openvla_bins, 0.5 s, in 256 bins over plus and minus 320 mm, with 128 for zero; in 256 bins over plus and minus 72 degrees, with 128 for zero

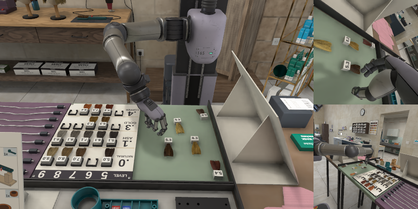R -8 79 744, -6 80 59, 81 39 -45, 34, tips 13 16 105, 20 63 105, 6 62 106, -8 34 55. Base. Camera 1433, 1 -82 -58

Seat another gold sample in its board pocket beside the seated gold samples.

168 135 139 128 94 99 108 128 128 128 128 128 128 128 128 128 128 128 128 128 128 128
